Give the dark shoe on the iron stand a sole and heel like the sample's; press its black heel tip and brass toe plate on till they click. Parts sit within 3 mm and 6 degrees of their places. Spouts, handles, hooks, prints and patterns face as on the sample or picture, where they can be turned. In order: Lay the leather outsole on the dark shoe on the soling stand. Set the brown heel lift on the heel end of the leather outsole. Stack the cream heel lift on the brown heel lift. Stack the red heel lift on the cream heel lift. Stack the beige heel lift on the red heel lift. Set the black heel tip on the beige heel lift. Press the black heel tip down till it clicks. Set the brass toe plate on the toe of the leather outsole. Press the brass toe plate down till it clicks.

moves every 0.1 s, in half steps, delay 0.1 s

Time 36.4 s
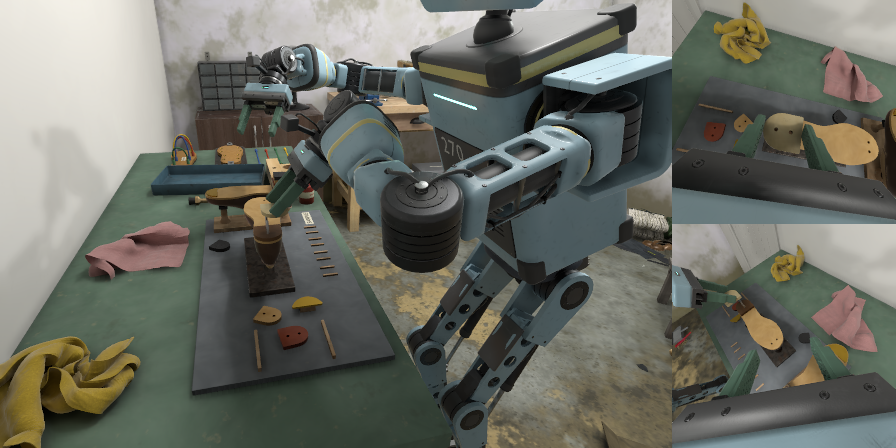C526 R452559491481567428403500526071e514536588 L468575426434573482474500597052e526551363

L493514500
L497510498
L500512500
L500510500
L500506500
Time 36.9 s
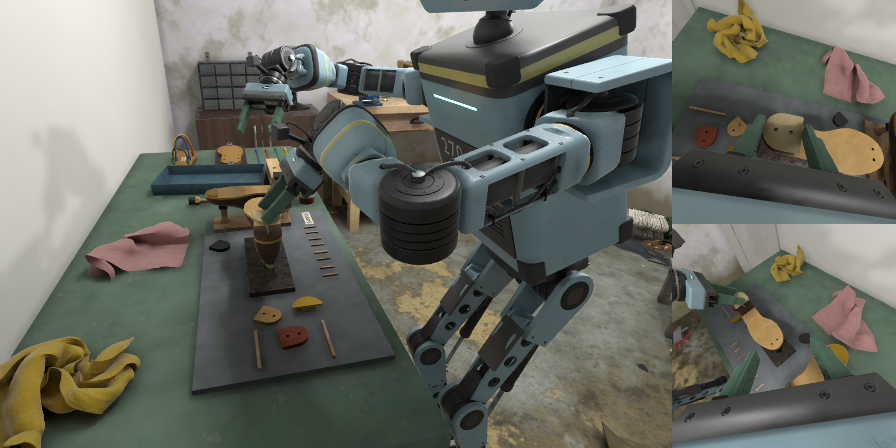C526 R452559491481567428403500526071e513536588 L465579426434573483474500597052e525550363

L500502500
hold
hold
L500512500
L500522500
L500526500
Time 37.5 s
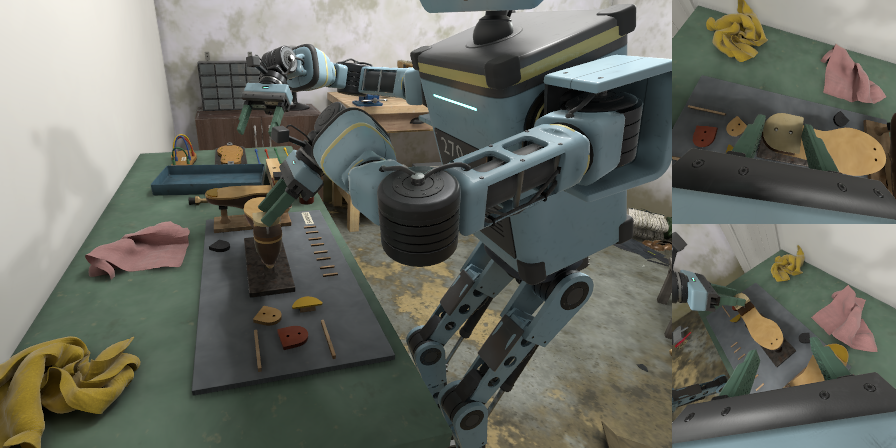C526 R452559491481567428403500526071e513536588 L465580426434573483474500597052e526551363

L500524500
L500514500
hold
hold
L502500501500500500515
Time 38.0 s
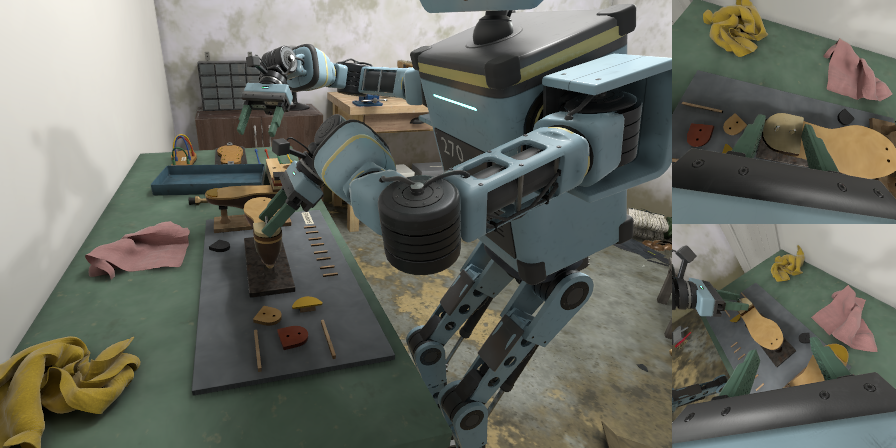C526 R452559491481567428403500526071e513536588 L465585426434573483474500597052e526553363

hold
hold
hold
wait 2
L504480501
L508458499
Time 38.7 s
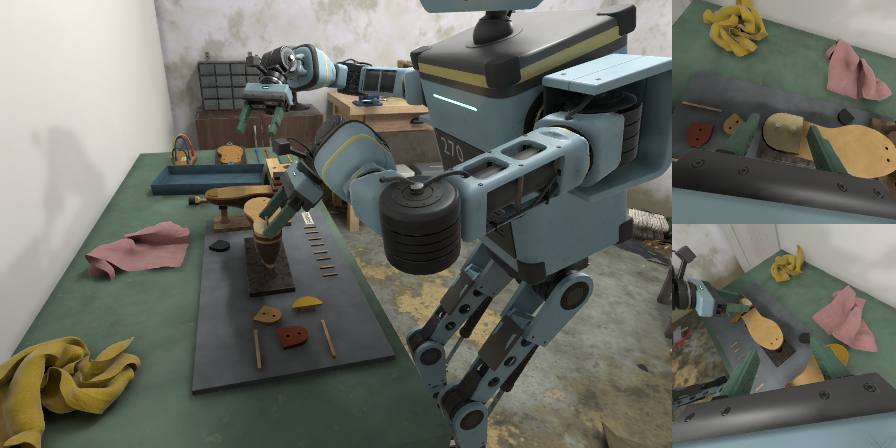C526 R452559491481567428403500526071e513536588 L466585426434573483474500597067e526553363

L511446481500498497500e501460481
L517448456500496497497e512444459
R500500500 L525466429501496498500e532456436
L530488408501496498500e552482422
L533500400500496497500
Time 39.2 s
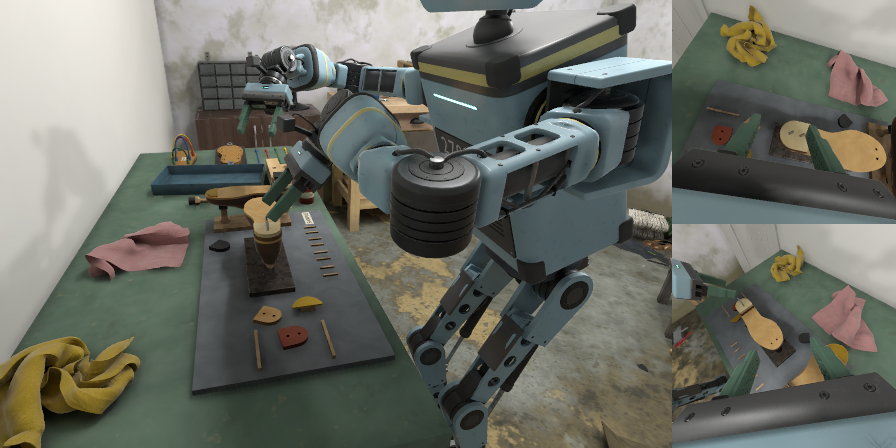C526 R452559491481567428403501526071e514536588 L470574417436574481472500596064e529543355

L532512402501496496500
L529536412501494496500
L527558423500494497500
L520580443500494497500
L513592462501496498500e539532481
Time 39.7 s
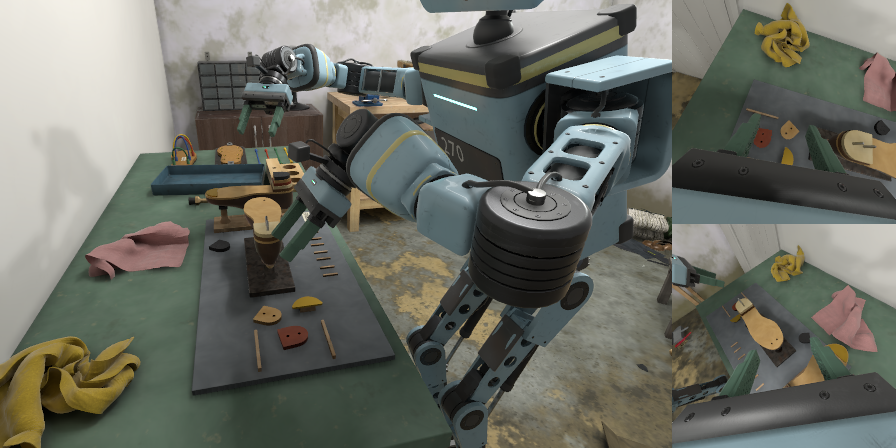C526 R452559491481567428403500526071e514536588 L478581392439576479468500595064e548546336

L507592480501496498500e522530494
L504584491
L504568498500498500500
L503548500
L500528500
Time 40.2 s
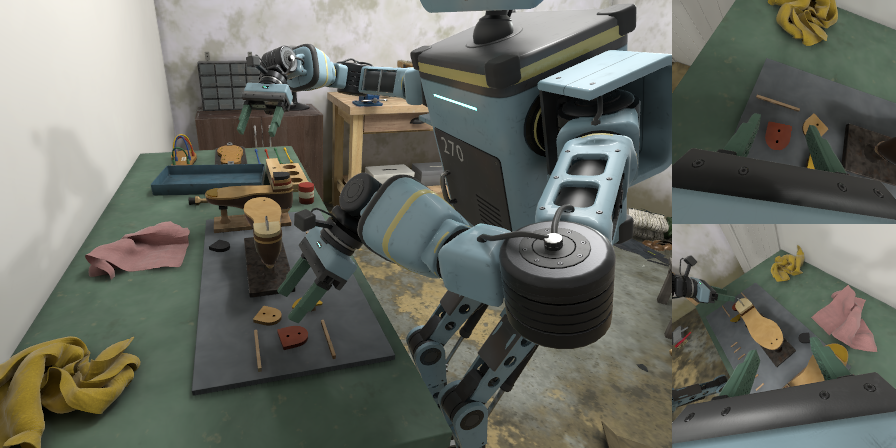C526 R452559491481567428403500526071e514536588 L480604386440577478465500594064e554555334

L500514500501498498500
L499506502
L499500502500500500500
hold
L501500498
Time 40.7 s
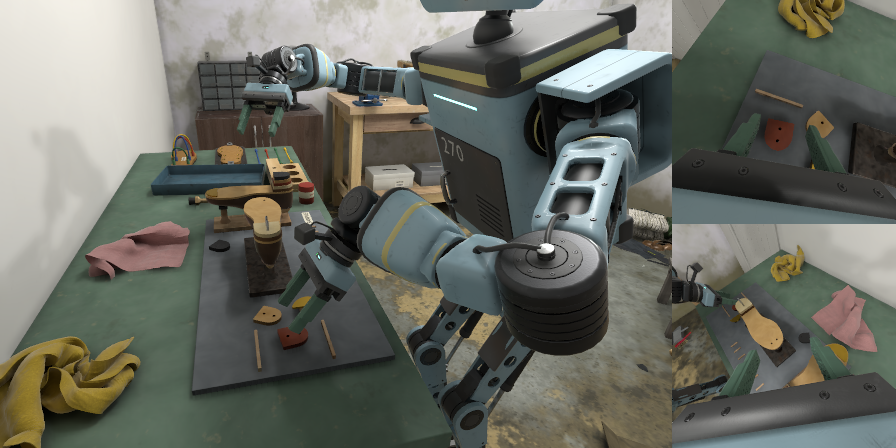C526 R452559491481567428403500526071e514536588 L480608387441577477464500593064e554557335

hold
hold
hold
L500516500
L500532497
L500534497
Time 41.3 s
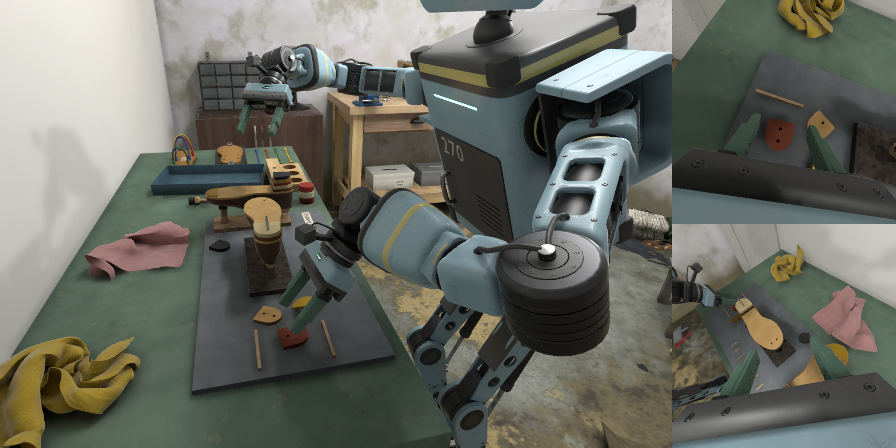C526 R452559491481567428403500526071e514536588 L480609386441577477464500593064e555558335

L501530498
L500526500
L500522500
L500512500
hold
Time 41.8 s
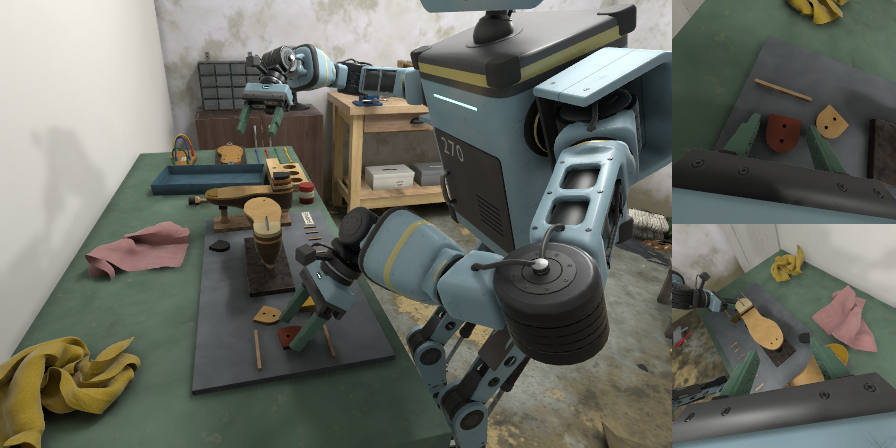C526 R452559491481567428403500526071e514536588 L480617386441577477464500593064e556562336

hold
hold
L500500500498500499473
hold
L500500500500500500500
hold
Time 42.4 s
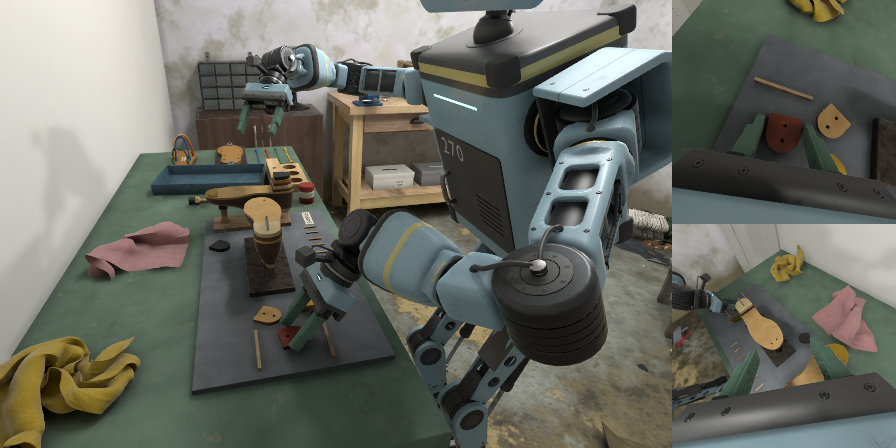C526 R452559491481567428403500526071e514536588 L480618386441577477464501593046e555562336

hold
hold
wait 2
L500482500500504500500e499484494
L499462502500508500500e501472488
L498454503500518500500
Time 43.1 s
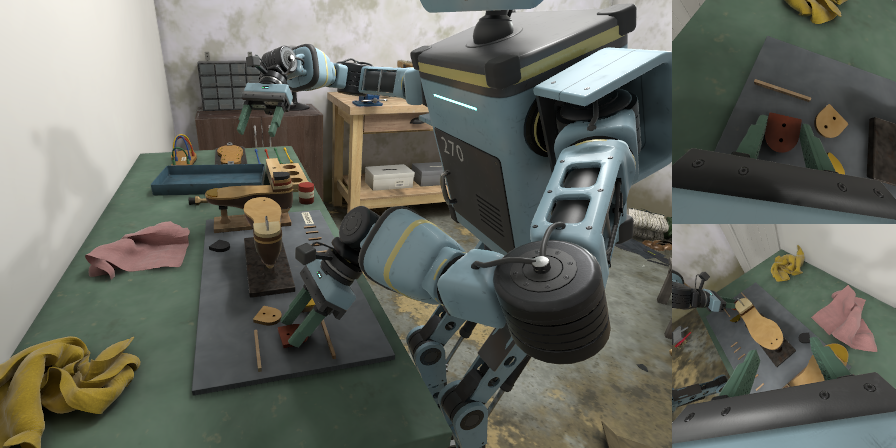C526 R452559491481567428403500526071e514536588 L480615386440577478466500594046e556561335

L498458506500530500500
L496460509500536500500
L494462515502538501500
L492464521502538501500
L491466523500538500500
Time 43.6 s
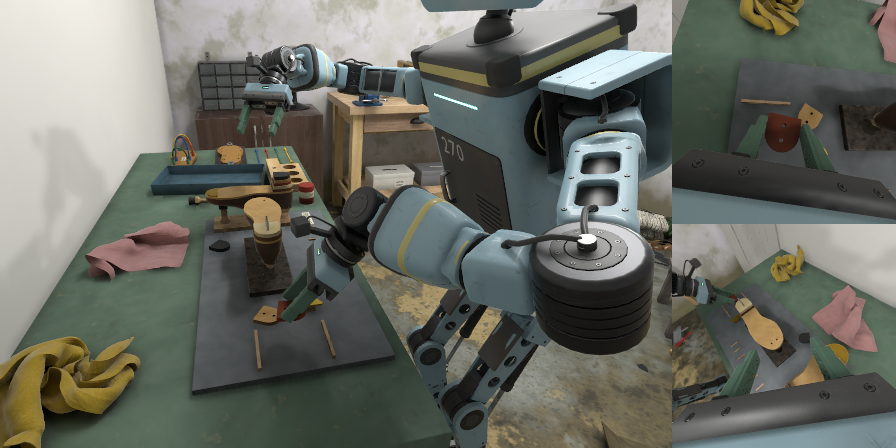C526 R452559491481567428403500526071e514536588 L479604389437577497495500600046e560553330

L490468525500538500500
L491470526500538500500e500470493
L491470526500538500500
L493470527502538501500
L493470527503536500500
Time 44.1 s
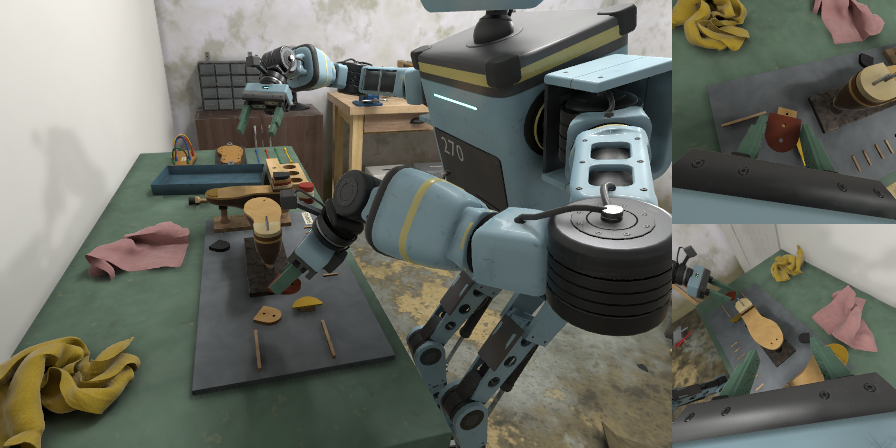C526 R452559491481567428403500526071e514536588 L477595396440577520531501595046e561545328

L491472526500536500500
L492472529500538500500
L492472529500538500500
L493472527500538500500
L493472527500538500500
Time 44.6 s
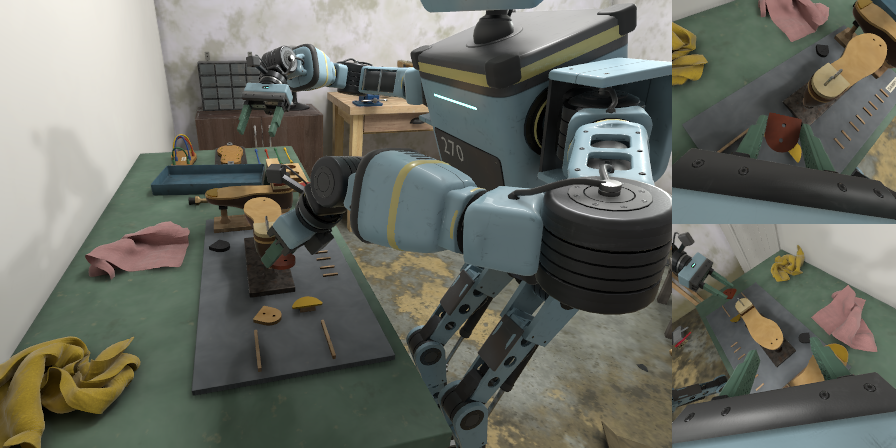C526 R452559491481567428403500526071e514536588 L475587404451577540562500578046e558540329

L493472527500538500500
L493472527500538500500
L494472528500538500500e474490516
L496474526502538501500
L495474524500536500500
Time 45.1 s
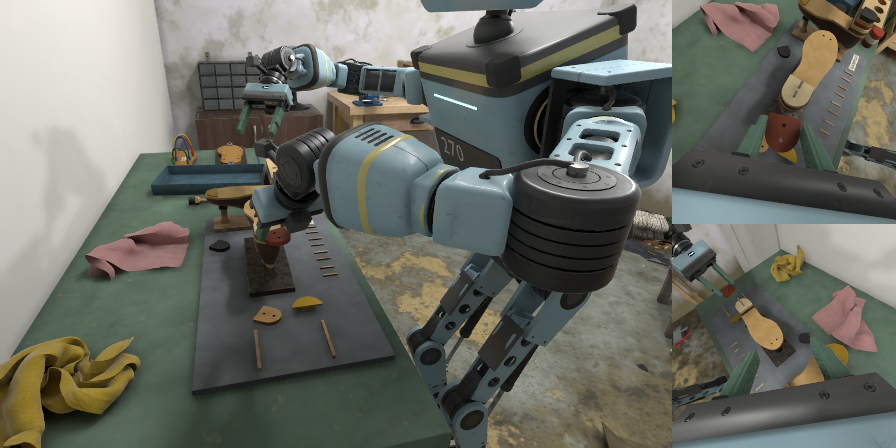C526 R452559491481567428403500526071e514536588 L473579411468577555586500551046e551538332

L496478522500534500500
L495480516500526503500
L498488513500518500500
L499492509500512500500
hold
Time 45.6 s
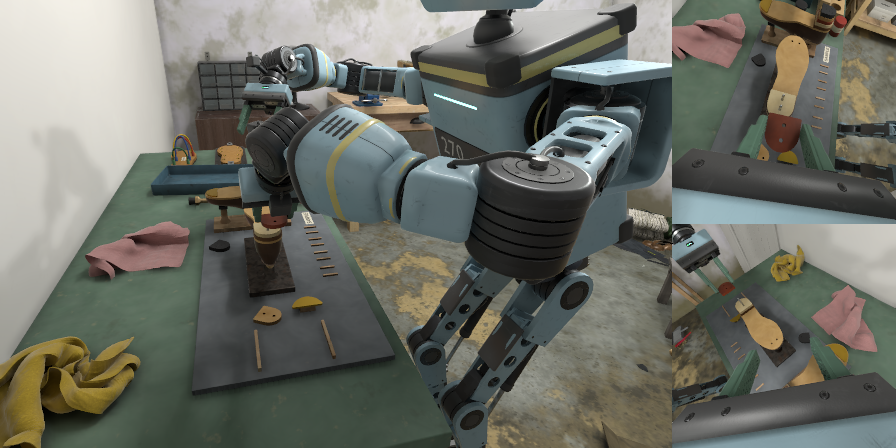C526 R452559491481567428403500526071e514536588 L472574416483577561596500528046e544538337

L500498500500502500500
hold
hold
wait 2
L491504519
L483506537
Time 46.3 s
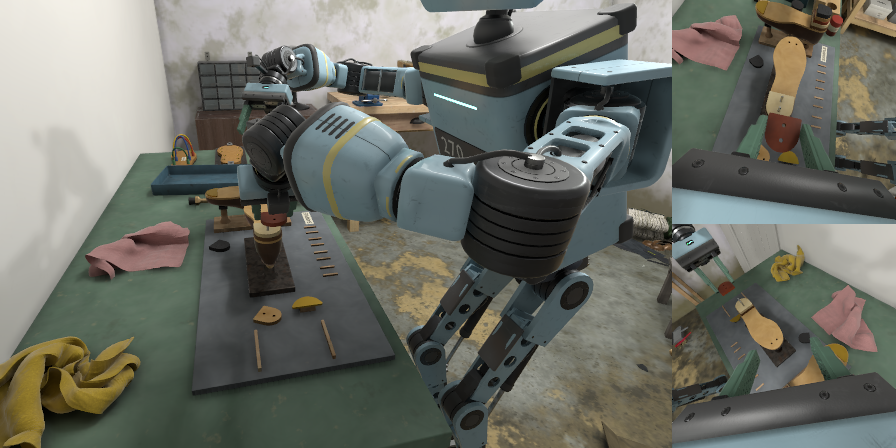C526 R452559491481567428403500526071e514536588 L472574416484577561597500526046e544538338

L478508551
L477508552
L484512538
L492516521
L497514508
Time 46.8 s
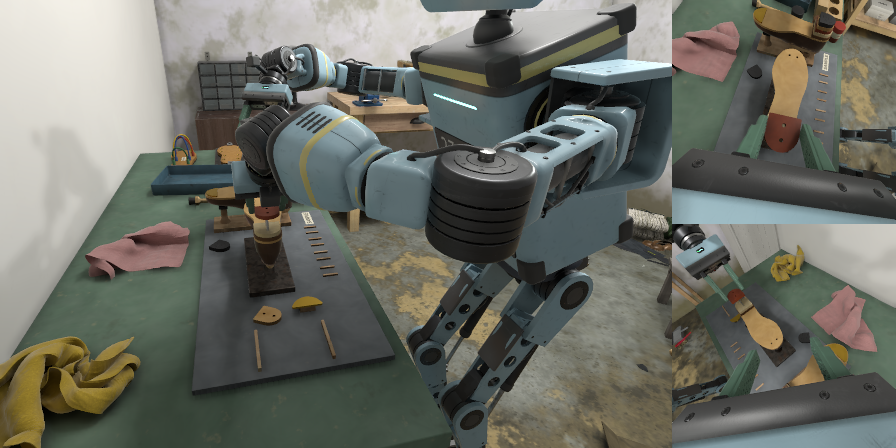C526 R452559491481567428403500526071e514536588 L467576428484577561597500526046e536539346

L499512502
L500512500
L500510500
L500506500
hold
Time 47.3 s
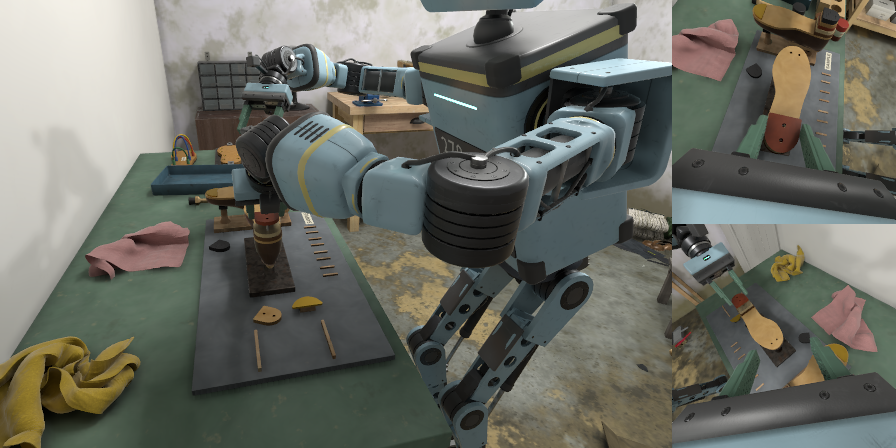C526 R452559491481567428403500526071e514536588 L466580429484577561597500526046e535540347

hold
hold
L500506500
L500514500
L500518500e499502502
L500516500
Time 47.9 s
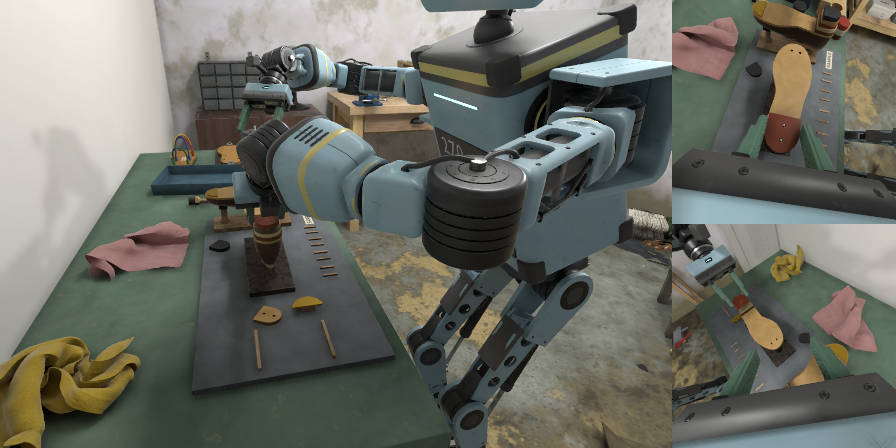C526 R452559491481567428403500526071e514536588 L466581429484577561597500526046e535541347

L500508500
L500504500
hold
hold
L500500500500500500515
hold
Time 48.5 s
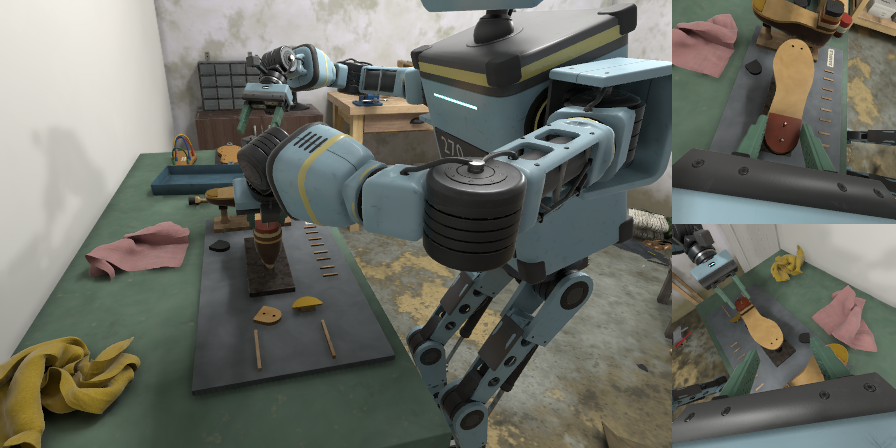C526 R452559491481567428403500526071e514536588 L466584429484577561597500526046e535542347

hold
hold
hold
hold
L500482493500498500500
L503466482500494500500
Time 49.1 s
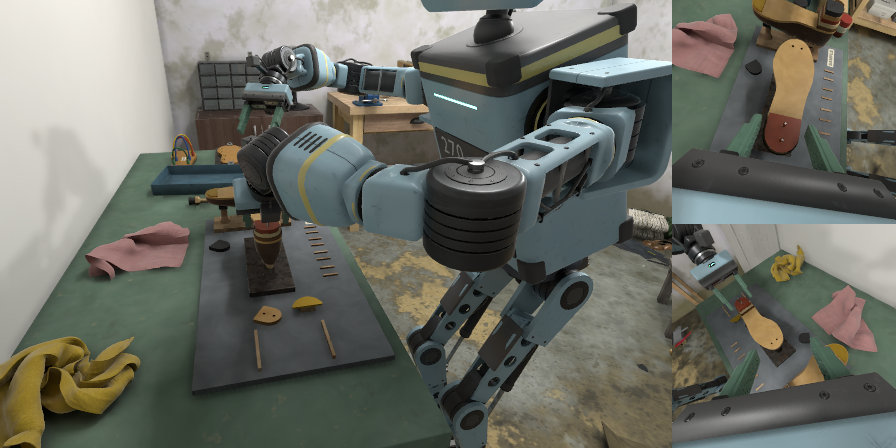C526 R452559491481567428403500526071e514536588 L467583429484577561597500526061e535542347

L504474471500484500500
L505496459500474500500
L503512452500468500500
L502516450500464500500
L503518452500464500500
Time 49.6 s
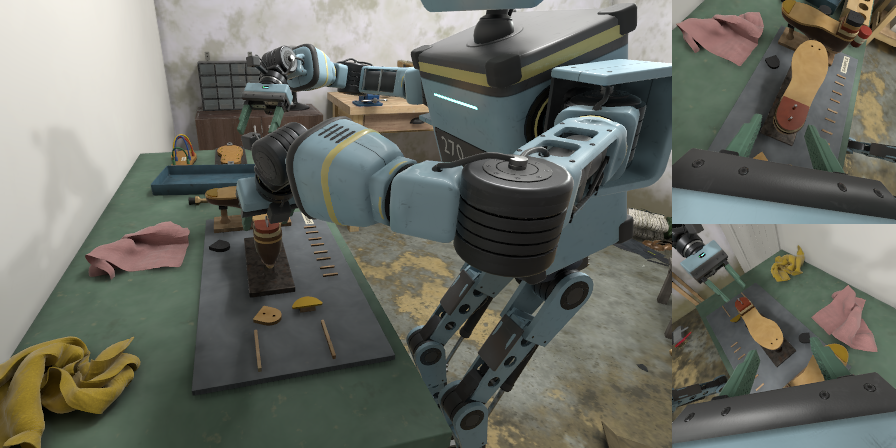C526 R452559491481567428403500526071e514536588 L467581419471577556589500546061e542539340

L501520454500464500500
L502526457500464500500e529494477
L503532462500464500500
L504538468500464500500
L500544473500464500500
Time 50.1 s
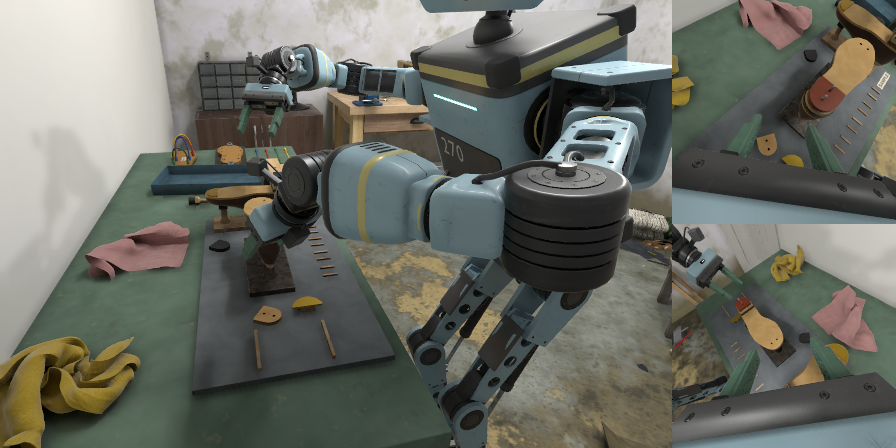C526 R452559491481567428403500526071e514536588 L468588407453577543568500574061e550538333

L499550477500464500500
L500554483502464501500
L499556487500466500500
L499552492500470500500
L498542496500478500500e495526511
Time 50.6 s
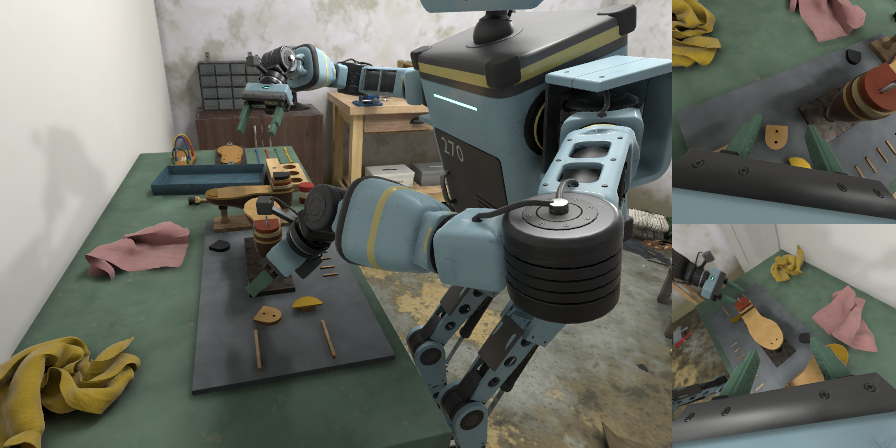C526 R452559491481567428403500526071e514536588 L468602402441576526540500592061e553546333

L500530500500484500500e494516508
L500518500500490500500
L501512498500494500500
hold
hold
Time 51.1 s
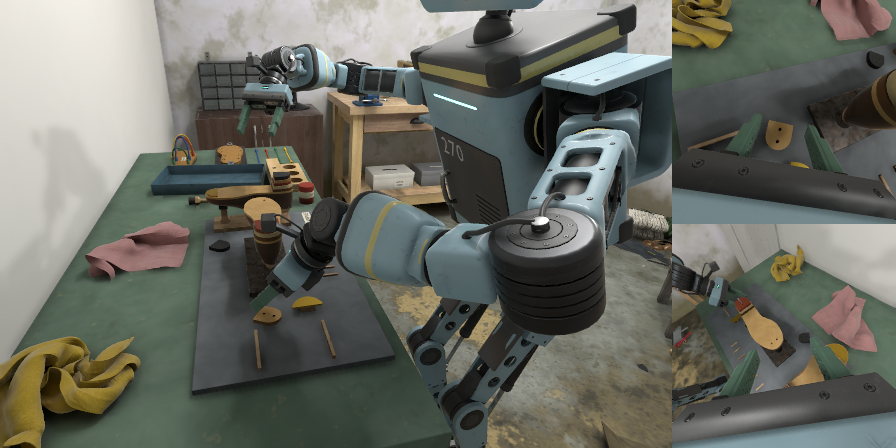C526 R452559491481567428403500526071e514536588 L467608401438576519529500596061e552551335

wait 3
L500516500500502500500
L498532499
L500534497500502500500
L500528500
L500526500
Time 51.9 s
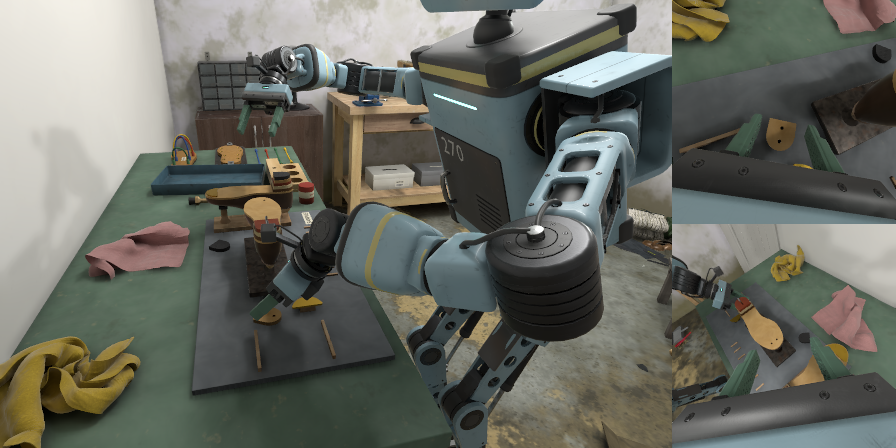C526 R452559491481567428403500526071e514536588 L467613401438576520530500595061e552554335

L500522500
L500512500
hold
hold
L500500500500500500472
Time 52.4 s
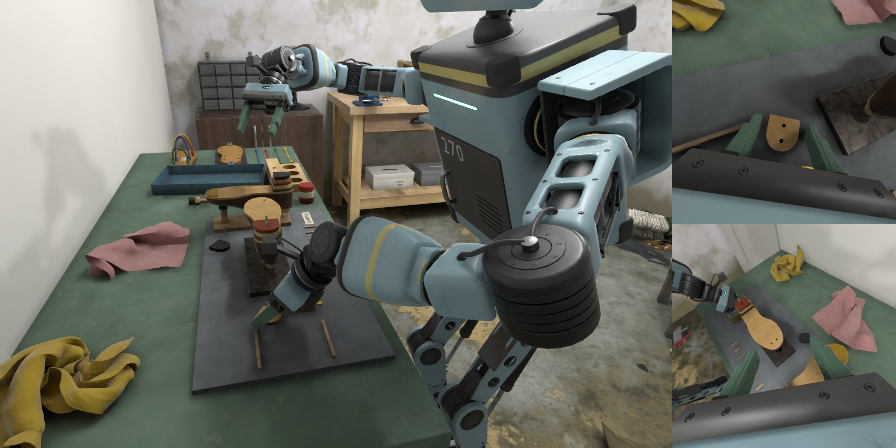C526 R452559491481567428403500526071e514536588 L467618401438576520531500595061e552556336

hold
hold
hold
hold
hold
L500480500500502500500
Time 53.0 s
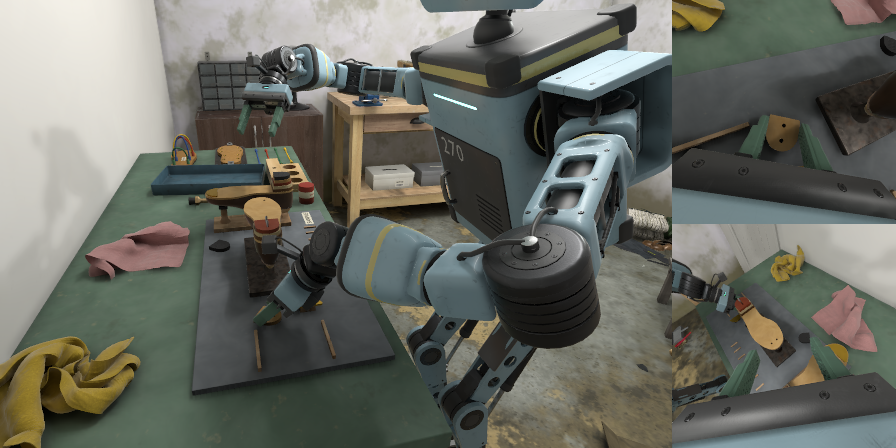C526 R452559491481567428403500526071e514536588 L467618401438576520531500595042e552556336

L500460500500506500500e497468490
L500452503500518500500
L501454506500528500500
R500500500 L501452508500532500500
L501450513500534500500
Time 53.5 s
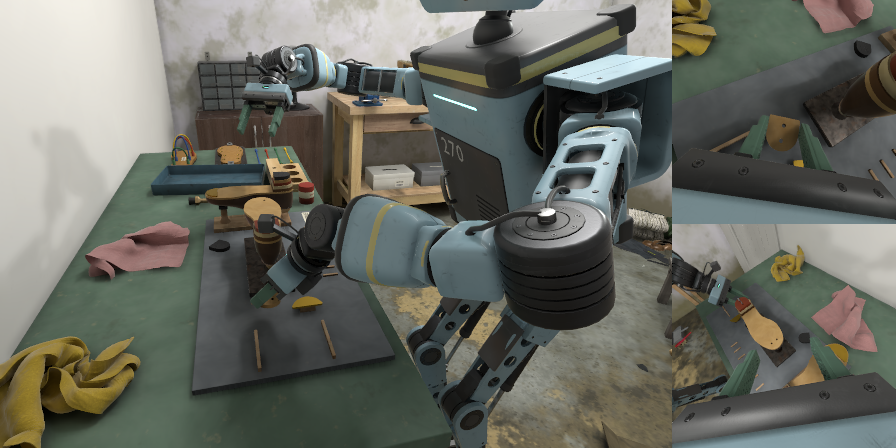C526 R452559491481567428403500526071e514536588 L467607402442576529545500589042e552549333

L500450517500536500500
L500450517500536500500
L500452520500536500500
L502452521500536500500
L501452523500536500500
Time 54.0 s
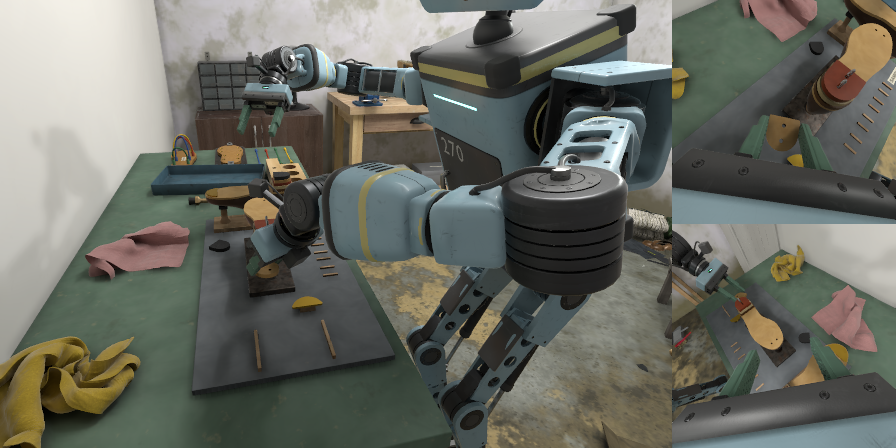C526 R452559491481567428403500526071e514536588 L468593407455576546572500569042e551539333

L501452523500536500500
L502452521500536500500e481486513
L502454521500536500500
L503456520500534500500
L503462517501528498500
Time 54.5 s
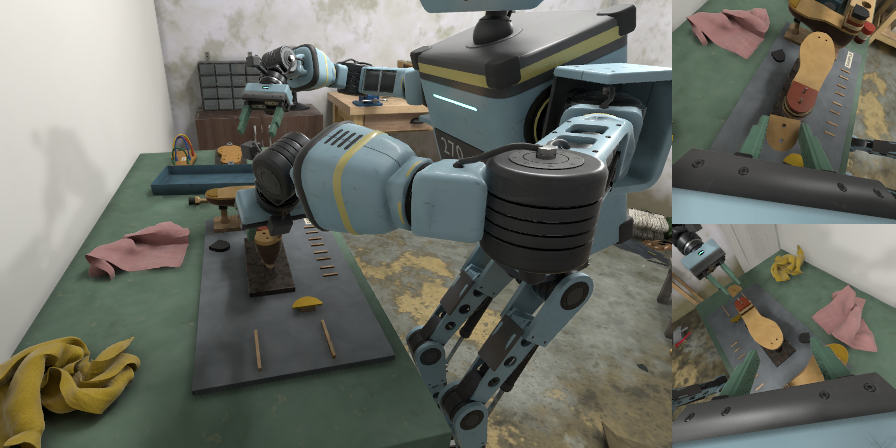C526 R452559491481567428403500526071e514536588 L468580413473576559591500541042e546535336

L501470513500522500500
L500480510500516500500
L499488504500508500500
L499496502500504500500
L500498500
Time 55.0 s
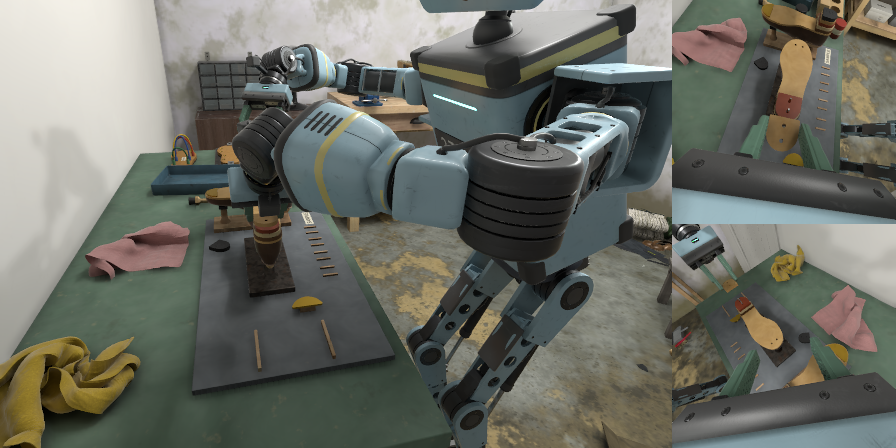C526 R452559491481567428403500526071e514536588 L468574415483576562596500526042e542534339

hold
hold
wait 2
L497504520
L495506541
L493508554
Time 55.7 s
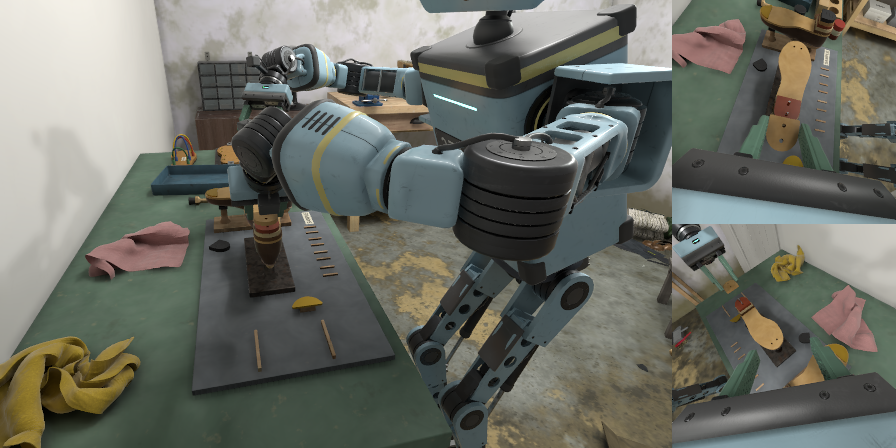C526 R452559491481567428403500526071e514536588 L468574418484576563597500526042e541534340

L491510556
L494514542
L496516522502502501500
L499514509
L499512502500500500500
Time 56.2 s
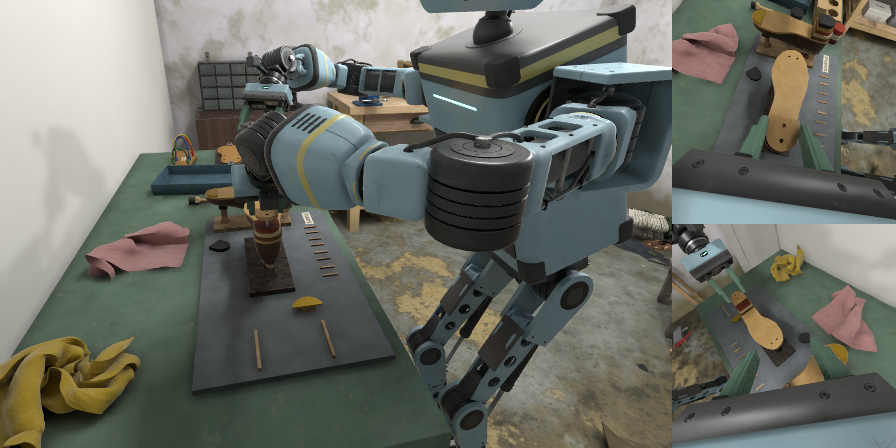C526 R452559491481567428403500526071e514536588 L467578429484576563597500525042e535536346

L500510500
L500510500
Le500496500
L500502500
hold
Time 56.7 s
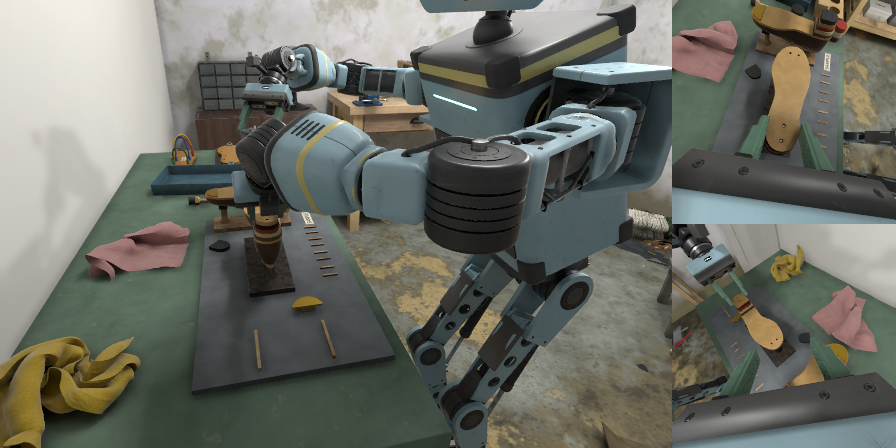C526 R452559491481567428403500526071e514536588 L466580429484576563597500525042e535536346

hold
L500508500
L500514500
hold
L500502500
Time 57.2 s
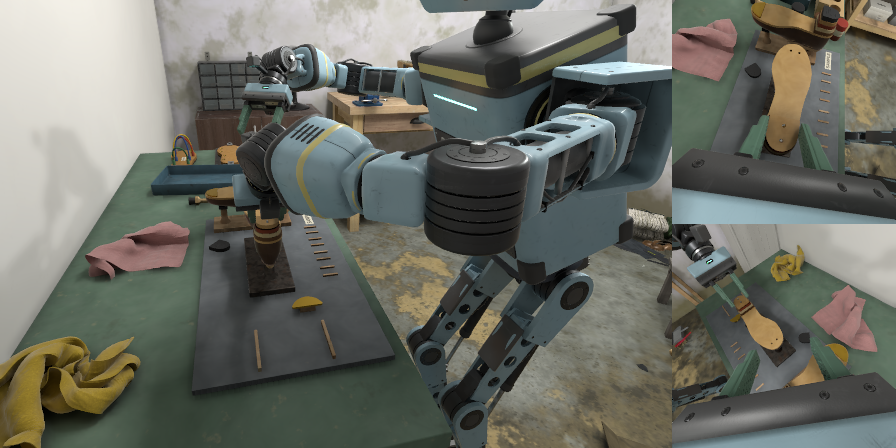C526 R452559491481567428403500526071e514536588 L466582429484576563597500525042e535537346

hold
hold
L500500500500500500515
hold
hold
hold
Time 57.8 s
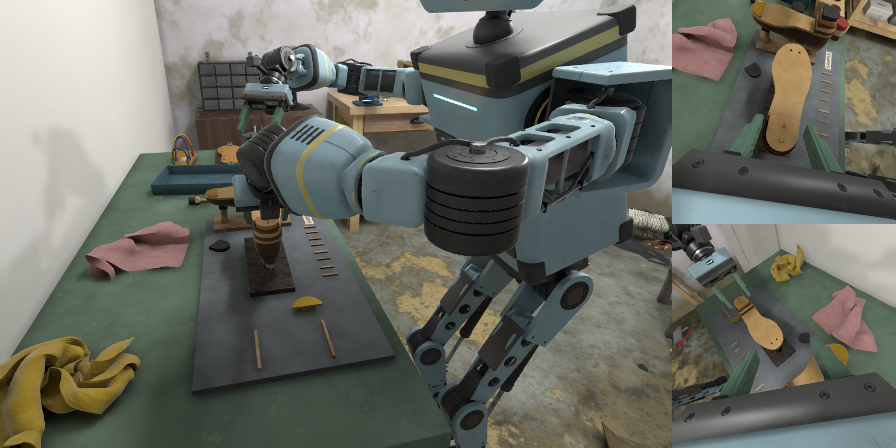C526 R452559491481567428403500526071e514536588 L467582429484576563597500525057e535537346

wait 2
R495508496503508500487 L503480492
R489516492506516499500 L506462482500496500500
R483522485508522499500 L513458455502488501500
R480528480511528495500 L522464432504480501500
R477532478512534494500e475492477 L528466414506472502500
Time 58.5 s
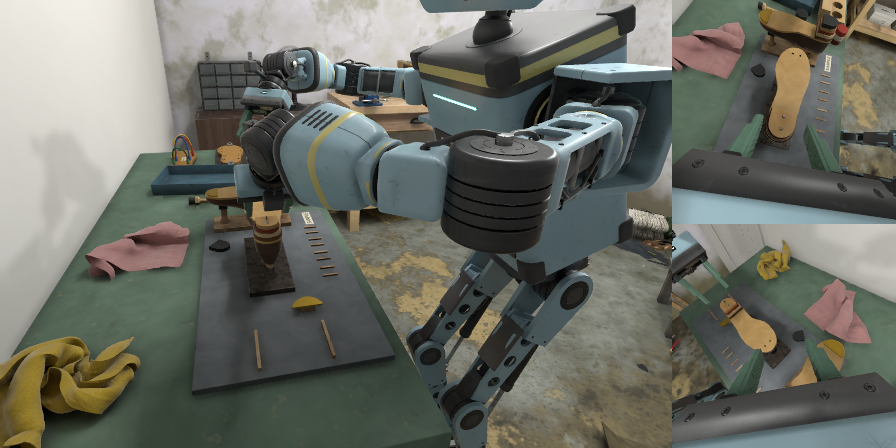C526 R449563489473570435408500538058e512536587 L469575422479576562595500531057e539534342

R475532480511536495500 L531468406506470502500
R477532481510536493500 L531468406508470503500
R477536481510536490500 L531470406506470502500
R477534481509538491500 L530470405505470504500e592486458
R477534481509538491500 L531472406505470504500
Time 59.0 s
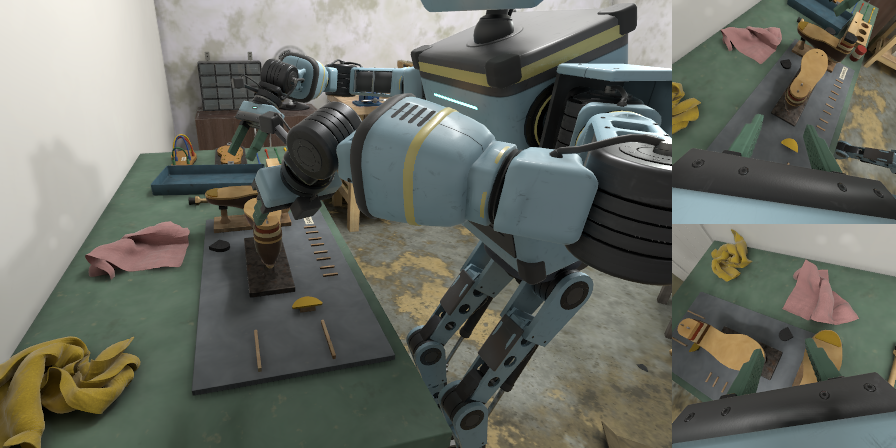C526 R443572483459579454426500567058e504536578 L477566397460571558582500557057e562531326

R477532481509536491500 L529472412505472504500
R480534480508536489500 L527476423503474502500
R481534481507536488500 L518482441503480502500
R481534481507536488500 L512488459500488503500
R480536483505536489500 L505494479500494500500
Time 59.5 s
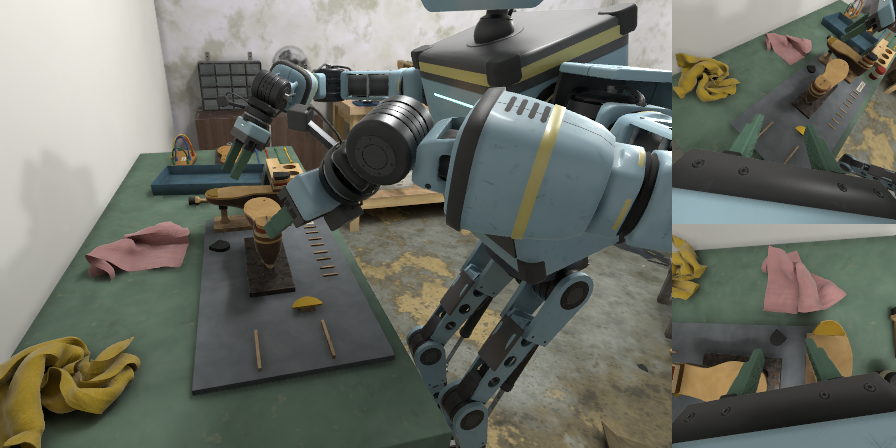C526 R437581478455586475453500588058e494538564 L484559376445567550567500574057e584530319

R481536481505536489500 L502496494500498500500
R481534481504536488500
R484534481502534487500
R486536482502534487500
R486536482502536487500
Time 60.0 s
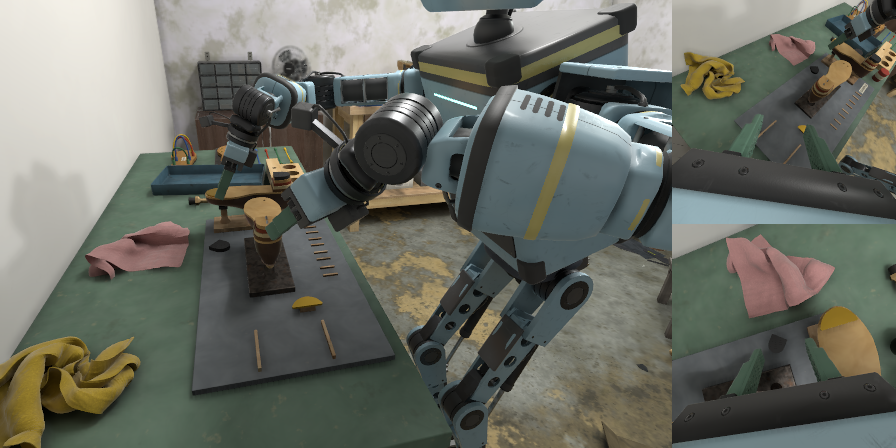C526 R433591473460591494485500599058e488541549 L485559375444567548565500576057e586530319

R487536481501536488500
R489538482499536487500e490508446
R487538483499534487500
R489538485498534489500
R494540488495534489500
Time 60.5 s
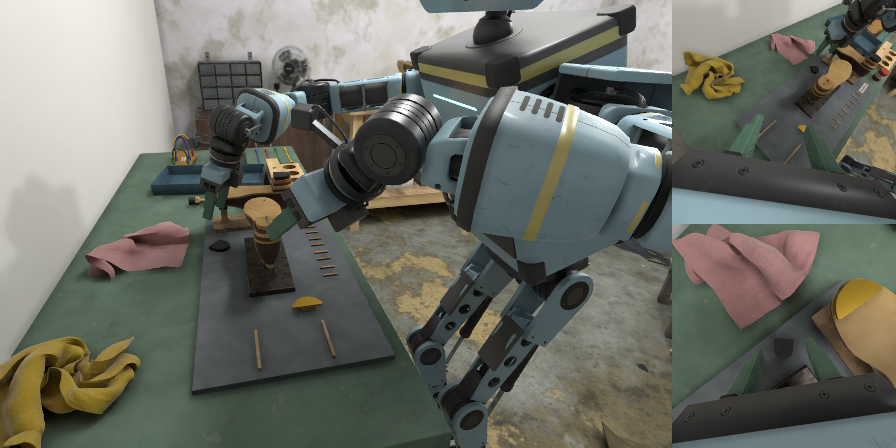C526 R429601468471596506519499598058e485544533 L485559375444567549566500576057e586530319

R496538492495530489500
R496532495496522492500
R500524497498516496500
R501514498500510497500
R500508500
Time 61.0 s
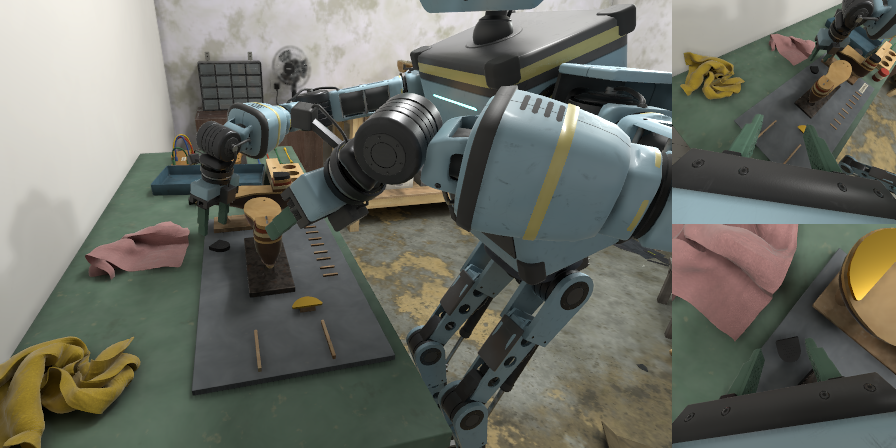C526 R428610466480598509541500591058e485549524 L485559375444567549566500576057e586530319

R500504500500502500500
hold
hold
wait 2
R499516504498498499500
R498532506498496499500
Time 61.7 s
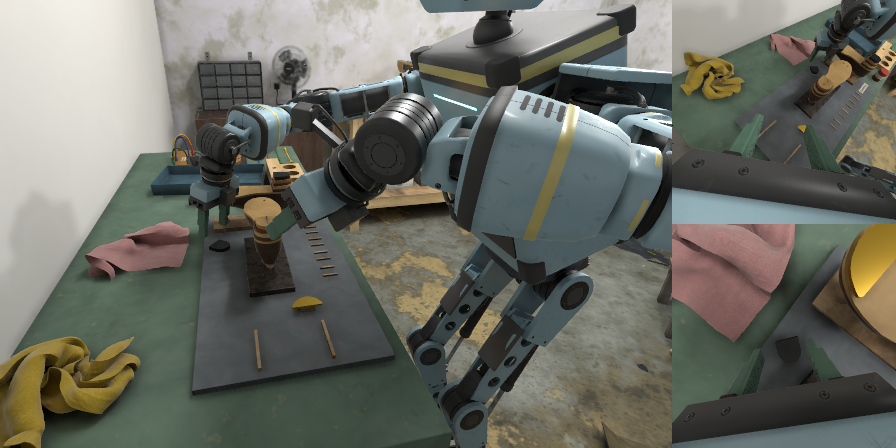C526 R428611466481598509542500591058e485549523 L485559375444567549566500576057e586530319

R498538506500496500500
R498530503
R499528502
R500522500 L500500500
R500514500
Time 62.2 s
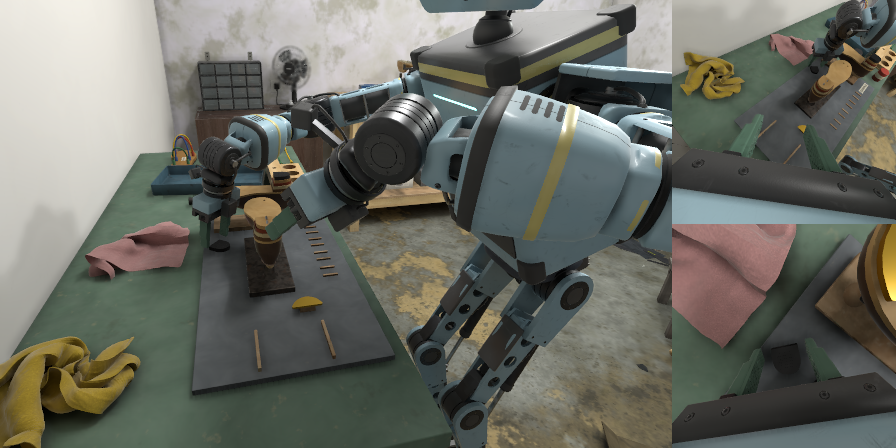C526 R428619467481598508540500592058e486553523 L485559375444567549566500576057e586530319

hold
hold
hold
R500500500500500500473
hold
hold
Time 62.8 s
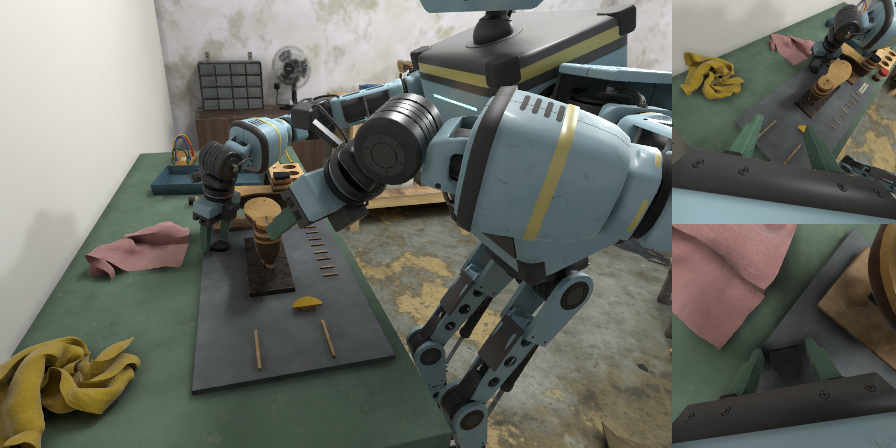C526 R428621467481598508540500592055e487554523 L485559375444567549566500576057e586530319

hold
hold
hold
hold
R500500500500500500490
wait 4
R500478500
R500454500500504500500
